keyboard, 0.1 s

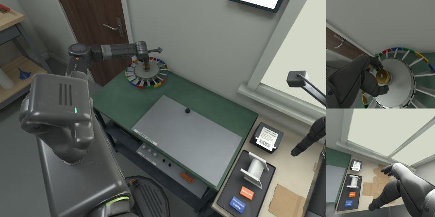R 345 402 202, 0 100 0, 87 0 50, 96, tips 15 -12 123, 21 106 124, 4 106 125, -13 107 122, -28 104 102. L -120 814 954, 1 100 0, 9 0 -100, 52, tips 14 -13 124, 24 -80 125, 6 -80 125, -10 -40 66, -21 -39 59. Base. Camera 943, -1 80 59, 100 1 0

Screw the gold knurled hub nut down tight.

R> d1 L> q11 x1
